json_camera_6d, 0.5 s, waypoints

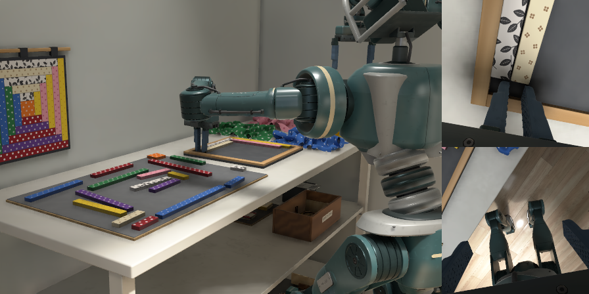R 415 -259 1627, -1 97 22, 97 -5 26, 110. L -66 2 1734, -2 97 23, 84 15 -52, 17. Base. Camera 419, 1 -97 -22
{"right": {"position": [0.415, -0.259, 1.627], "rotation": [-0.259, -0.219, 0.941, 0.966, -0.047, 0.255], "gripper": 0.110}, "left": {"position": [-0.066, 0.002, 1.734], "rotation": [0.538, -0.185, 0.822, 0.843, 0.145, -0.518], "gripper": 0.017}, "base": [0.000, 0.000, 0.000]}

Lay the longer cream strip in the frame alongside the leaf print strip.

{"right": {"position": [0.415, -0.259, 1.627], "rotation": [-0.259, -0.219, 0.941, 0.966, -0.047, 0.255], "gripper": 0.110}, "left": {"position": [-0.049, 0.004, 1.730], "rotation": [0.537, -0.185, 0.823, 0.843, 0.144, -0.518], "gripper": 0.017}, "base": [0.000, 0.000, 0.000]}
